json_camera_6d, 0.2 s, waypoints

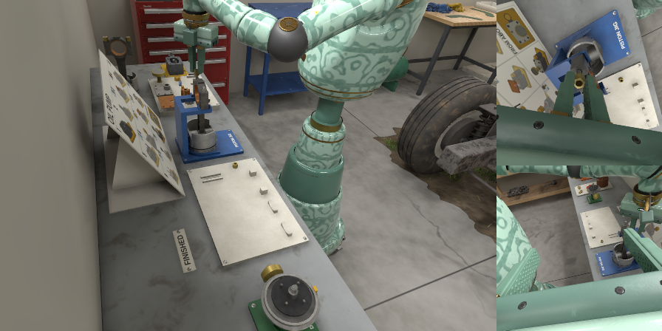R -17 -577 966, 22 88 -42, -95 9 -31, 110. L -148 -280 910, -8 77 63, 94 27 -21, 13. Base. Camera 612, 8 -77 -63
{"right": {"position": [-0.017, -0.577, 0.966], "rotation": [0.238, -0.471, -0.849, -0.946, 0.087, -0.313], "gripper": 0.110}, "left": {"position": [-0.148, -0.280, 0.910], "rotation": [0.334, -0.572, 0.749, 0.939, 0.271, -0.212], "gripper": 0.013}, "base": [0.000, 0.000, 0.000]}

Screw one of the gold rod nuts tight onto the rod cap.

{"right": {"position": [-0.017, -0.577, 0.966], "rotation": [0.238, -0.471, -0.849, -0.946, 0.087, -0.314], "gripper": 0.110}, "left": {"position": [-0.149, -0.275, 0.914], "rotation": [0.326, -0.575, 0.751, 0.942, 0.266, -0.205], "gripper": 0.000}, "base": [0.000, 0.000, 0.000]}
